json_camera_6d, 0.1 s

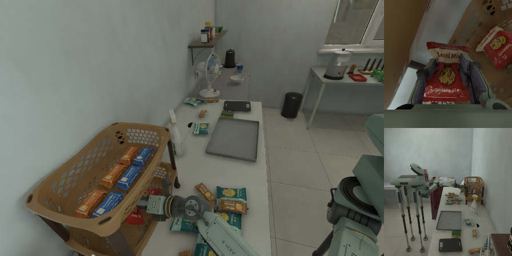R -207 263 632, -90 9 43, 43 40 81, 52. Base. Camera 1627, -7 -82 -56
{"arm": {"position": [-0.207, 0.263, 0.632], "rotation": [0.095, -0.912, 0.399, 0.427, 0.400, 0.811], "gripper": 0.052}, "base": [0.000, 0.000, 0.000]}

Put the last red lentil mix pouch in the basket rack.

{"arm": {"position": [-0.210, 0.265, 0.635], "rotation": [0.162, -0.829, 0.535, 0.413, 0.549, 0.727], "gripper": 0.052}, "base": [0.000, 0.000, 0.000]}
